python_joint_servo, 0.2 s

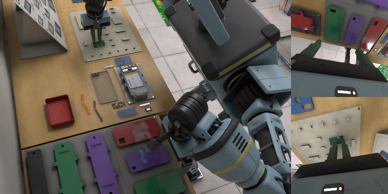R joints 132 67 -91 119 -83 95 -40, 443 -322 46, 0 0 -100, 100 4 0, 15. L joints 135 69 -73 123 110 -111 58, 391 327 152, 0 0 -100, 0 -100 0, 110. Torso joints 318. Base. Camera 654 612 867, -29 -55 -79, -93 35 9
right.servo_j([2.306, 1.169, -1.591, 2.085, -1.455, 1.653, -0.691])
right.gripper.move(0.015)
left.servo_j([2.361, 1.208, -1.277, 2.146, 1.924, -1.935, 1.016])
left.gripper.move(0.110)
torso.move(0.318)
base.move(0.000, 0.000, 0.000)

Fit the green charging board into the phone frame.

right.servo_j([2.303, 1.168, -1.592, 2.089, -1.459, 1.652, -0.687])
